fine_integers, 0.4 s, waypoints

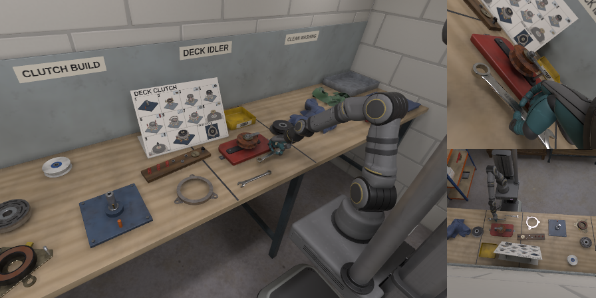R 496 -19 31, 0 0 -100, 99 11 0, 7, tips 15 25 91, 15 50 92, 5 37 53. Base. Camera -125 702 735, 65 -45 -61, -54 -84 5
49568,-1911,3087,20953,23384,-11,671,1493,2467,9079,1489,5047,9247,522,3749,5321,0,0,0

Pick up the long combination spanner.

49091,-892,13150,21838,22537,9,0,1512,3144,8780,1606,4365,8869,521,3701,5383,-1,-5,0
